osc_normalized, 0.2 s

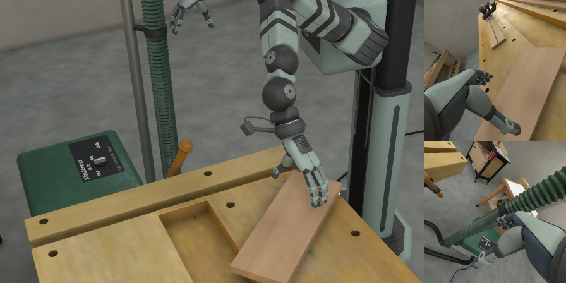R 469 1 223, 0 0 -100, 100 0 0, 81, tips 13 -10 103, 18 89 104, 3 90 105, -11 90 102. L 389 589 92, 16 2 -99, 44 -90 5, 81, tips 13 20 98, 18 -98 99, 3 -99 100, -11 -99 97. Camera 762 1574 937, -17 -81 -56, -97 24 -6

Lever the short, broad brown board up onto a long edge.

[0.000, 0.000, 0.000, 0.000, 0.000, 0.000, -1.00, 0.000, 0.000, 0.000, 0.000, 0.000, 0.000, 0.000, 0.000, 0.000, 0.000, 0.000, 0.000, 0.011, 0.061, -0.100, -0.009, -0.007, 0.229, -1.00, 0.000, 0.000, 0.000, 0.000, 0.000, 0.000, 0.000, 0.000, 0.000, 0.000, 0.000, 0.000]
